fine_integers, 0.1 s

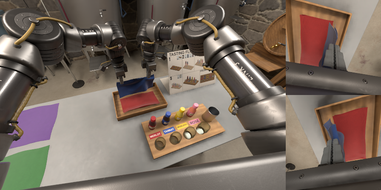R 654 -108 165, 0 0 -100, -98 -19 0, 2. L 620 66 164, 0 0 -100, 98 19 0, 2. Base. Camera 126 -9 619, 63 -7 -77, -12 -99 0
65421,-10819,16505,-24228,19989,68,195,62040,6649,16445,19971,24237,25,195,0,0,0

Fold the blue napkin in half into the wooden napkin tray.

65543,-10833,15882,-24218,19981,48,115,62162,6635,15823,19977,24217,38,0,-1,0,0
